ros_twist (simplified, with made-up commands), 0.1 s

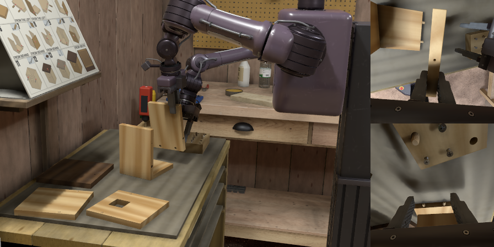R 483 -235 81, 14 48 -87, -96 28 0, 60. L 461 -117 215, -8 -16 -98, -25 -95 17, 16. Base. Camera 81 1446 595, 21 -94 -26, -98 -22 2

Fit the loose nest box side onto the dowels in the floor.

right_twist: {linear: {x: -0.003, y: -0.002, z: 0.001}, angular: {x: 0.00, y: 0.00, z: 0.00}}
right_gripper: {position: 0.060}
left_twist: {linear: {x: 0.028, y: -0.074, z: -0.089}, angular: {x: 0.43, y: -0.21, z: -0.05}}
left_gripper: {position: 0.000}
cmd_vel: {linear: {x: 0.000, y: 0.000}, angular: {z: 0.00}}
